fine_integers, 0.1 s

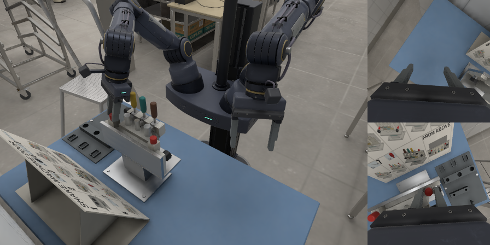R 585 -50 212, 25 -9 -96, -34 -94 0, 28. L 496 367 267, 29 17 -94, 50 -86 0, 80. Base. Camera 942 491 710, -60 -45 -66, -60 80 0
58519,-4969,21188,30217,-5350,4035,2787,49609,36719,26666,-29051,-7840,-5063,7987,0,0,0

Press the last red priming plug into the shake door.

58424,-5302,23599,30221,-5338,4049,2787,49615,36720,26651,-29048,-7837,-5062,7986,5,-23,-4
